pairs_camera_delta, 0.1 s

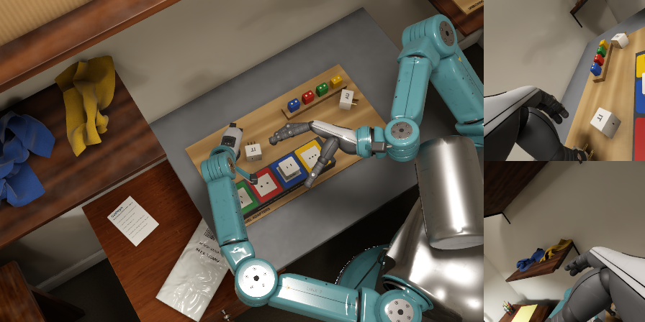R 102 -1 1180, -77 63 11, -57 -75 33, 96, tips 15 -12 123, 21 106 124, 4 106 125. L -20 -32 1578, 3 23 97, -14 96 -23, 58, tips 15 -10 125, 21 -83 126, 4 -83 125. Base. Camera 2421, -4 -38 -92

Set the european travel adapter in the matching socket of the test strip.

R: position x=+0 y=+0 z=+0 | L: position x=-23 y=-2 z=+13 rotation rx=-2.9 ry=+2.6 rz=-8.4 grip=+1 thumb thumb_x=+0 thumb_y=+0 thumb_z=+0 index index_x=+0 index_y=+0 index_z=+0 middle middle_x=+0 middle_y=+0 middle_z=+0 | base forward=+0 left=+0 turn_left=+0.0
